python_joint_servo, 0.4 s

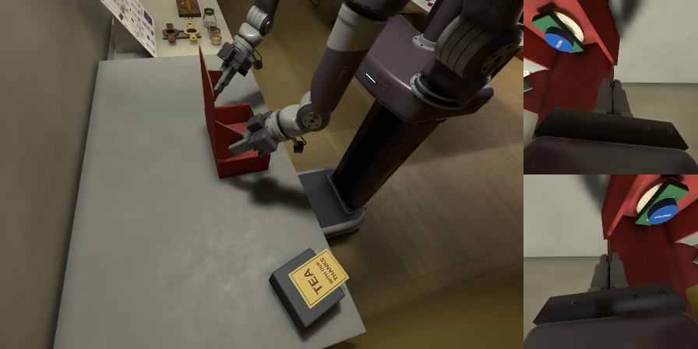R joints 1 19 63 82 -38 -33 12, 529 -125 150, 65 32 -69, -46 89 -2, 7. L joints 2 30 43 98 -35 -38 6, 525 129 150, 64 -32 -70, 46 89 1, 6. Torso joints 773. Base. Camera 615 531 615, -23 -53 -81, -96 27 9
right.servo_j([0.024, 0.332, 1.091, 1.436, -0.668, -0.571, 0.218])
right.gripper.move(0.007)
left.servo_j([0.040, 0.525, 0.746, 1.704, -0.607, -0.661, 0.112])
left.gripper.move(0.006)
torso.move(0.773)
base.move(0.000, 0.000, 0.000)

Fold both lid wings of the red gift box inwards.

right.servo_j([-0.223, 0.241, 1.238, 1.431, 0.156, -0.640, -0.067])
left.servo_j([-0.199, 0.495, 0.811, 1.766, 0.083, -0.792, -0.018])
left.gripper.move(0.004)
torso.move(0.770)
